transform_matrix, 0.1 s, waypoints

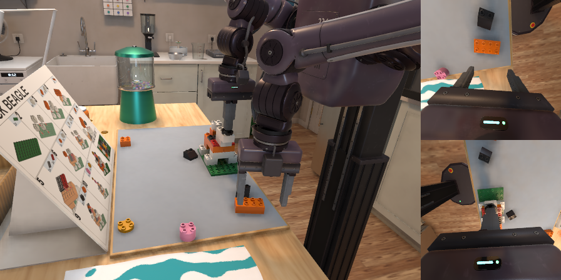R 369 38 143, 0 -1 -100, 100 0 0, 0. L 371 271 74, 0 0 -100, -97 26 0, 76. Base. Camera 614 698 410, -26 -87 -41, -96 27 5
right matrix: -0.003 1.000 -0.002 0.369 1.000 0.003 -0.009 0.038 -0.009 -0.002 -1.000 0.143; gripper: 0.000
left matrix: -0.259 -0.966 -0.001 0.371 -0.966 0.259 0.003 0.271 -0.003 0.001 -1.000 0.074; gripper: 0.076
base: 0.000 0.000 0.000

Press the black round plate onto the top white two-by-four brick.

right matrix: 0.000 1.000 0.004 0.368 1.000 0.000 0.000 0.034 0.000 0.004 -1.000 0.135
left matrix: -0.257 -0.967 0.002 0.371 -0.967 0.257 0.000 0.271 0.000 -0.002 -1.000 0.074
